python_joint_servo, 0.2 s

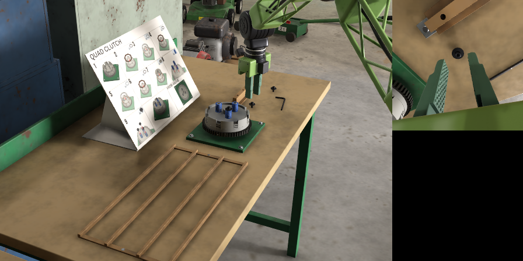R joints 10 53 73 0 54 -26, 1022 -164 42, 0 0 -100, 28 -96 0, 31. Torso joints 578. Base. Camera -248 809 765, 76 -45 -47, -51 -86 1
arm.servo_j([0.170, 0.922, 1.281, 0.003, 0.941, -0.460])
arm.gripper.move(0.031)
torso.move(0.578)
base.move(0.000, 0.000, 0.000)

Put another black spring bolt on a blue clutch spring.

arm.servo_j([0.170, 0.939, 1.291, 0.003, 0.914, -0.460])
